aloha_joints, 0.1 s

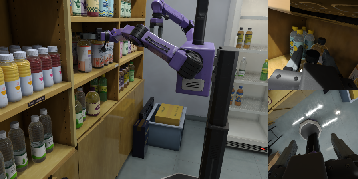R joints 162 62 61 111 73 147 -170, 348 -275 1262, 0 0 -100, -34 -94 0, 94. L joints 118 -7 58 54 6 117 -121, 707 90 1268, 70 71 -1, 71 -70 0, 55. Torso joints 763. Base. Camera 7 1291 1383, 28 -91 -31, -95 -31 4
[2.059, -0.128, 1.014, 0.942, 0.096, 2.035, -2.106, 0.58, 2.820, 1.081, 1.064, 1.939, 1.279, 2.566, -2.968, 1.00, 0.763, 0.000, 0.000, 0.000]

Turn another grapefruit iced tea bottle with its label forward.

[2.055, -0.123, 1.016, 0.939, 0.095, 2.023, -2.101, 0.58, 2.820, 1.082, 1.063, 1.939, 1.278, 2.567, -2.970, 1.00, 0.763, 0.000, 0.000, 0.000]
